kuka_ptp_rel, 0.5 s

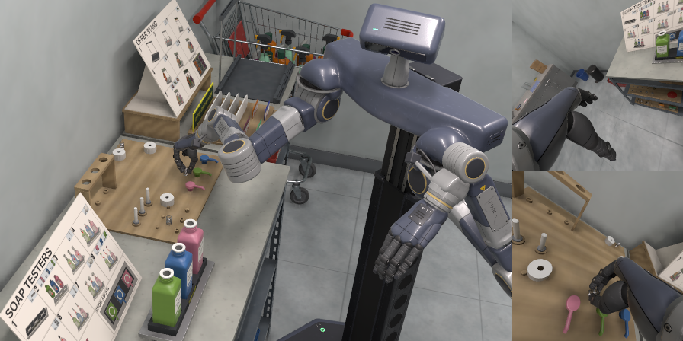R joints -4 75 110 111 -35 -56 -62, 306 -532 69, 0 0 -100, 44 -90 0, 8, tips 15 33 124, 24 53 125, 6 59 126, -10 41 58, -21 40 53. L joints 79 81 -30 116 87 -116 26, 349 350 381, 0 0 -100, -100 0 0, 96, tips 15 12 123, 21 -106 124, 4 -106 125, -13 -107 122, -28 -104 102. Torso joints 635. Base. Camera 1238 943 1286, -52 -63 -57, -80 60 6

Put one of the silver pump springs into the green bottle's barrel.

R: PTP_REL {A1 -20.61, A2 11.07, A3 -3.78, A4 7.66, A5 -12.27, A6 3.28, A7 5.80}
R: GRIP(0.0)
L: PTP_REL {A1 0.00, A2 -0.04, A3 0.00, A4 0.17, A5 0.02, A6 -0.01, A7 0.12}
